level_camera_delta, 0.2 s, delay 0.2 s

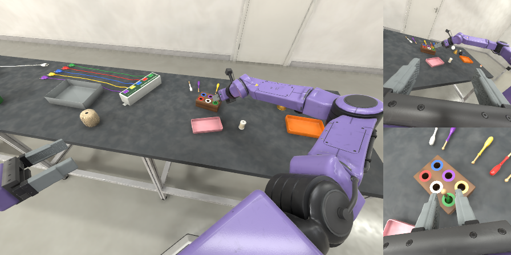R 136 540 659, -34 74 58, 87 0 50, 30. L -294 327 192, 71 10 70, 70 -28 -66, 94. Camera 1433, 0 77 64, 100 0 0

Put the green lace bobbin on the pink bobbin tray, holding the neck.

R500499500500499500470 L500500500
